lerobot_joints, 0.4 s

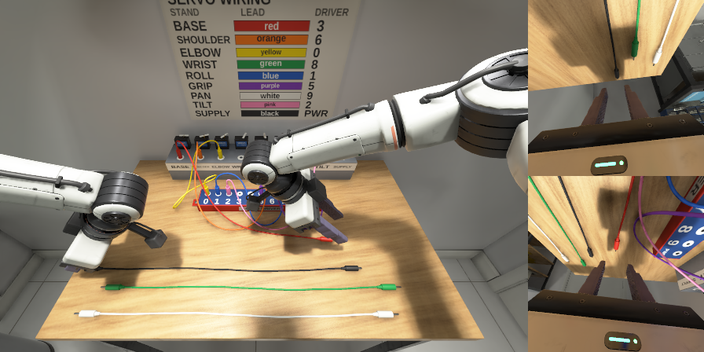R joints 98 5 -121 88 95 -103 -5, 421 -170 862, -3 -68 -73, 100 -8 3, 50. L joints 108 44 -133 124 74 -99 -10, 353 382 862, 0 68 -74, -100 -1 -2, 40. Torso joints 334. Base. Head 0 46. Camera 151 0 1304, 70 0 -72, 0 -100 0
{"right_j1.pos": 98.5, "right_j2.pos": 4.7, "right_j3.pos": -120.5, "right_j4.pos": 88.4, "right_j5.pos": 94.7, "right_j6.pos": -103.4, "right_j7.pos": -5.2, "right_grip.pos": 39, "left_j1.pos": 107.7, "left_j2.pos": 44.4, "left_j3.pos": -133.5, "left_j4.pos": 124.0, "left_j5.pos": 73.9, "left_j6.pos": -99.1, "left_j7.pos": -10.2, "left_grip.pos": 31, "t1.pos": 334.0, "forward.pos": 0.0, "left.pos": 0.0, "turn_left.pos": 0.0, "pan.pos": 0.0, "tilt.pos": 45.7}

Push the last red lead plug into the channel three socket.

{"right_j1.pos": 96.7, "right_j2.pos": 3.7, "right_j3.pos": -122.0, "right_j4.pos": 87.8, "right_j5.pos": 93.4, "right_j6.pos": -103.6, "right_j7.pos": -6.6, "right_grip.pos": 39, "left_j1.pos": 104.9, "left_j2.pos": 42.3, "left_j3.pos": -134.9, "left_j4.pos": 123.7, "left_j5.pos": 72.2, "left_j6.pos": -99.6, "left_j7.pos": -8.1, "left_grip.pos": 31, "t1.pos": 334.1, "forward.pos": 0.0, "left.pos": 0.0, "turn_left.pos": 0.0, "pan.pos": 0.0, "tilt.pos": 45.7}
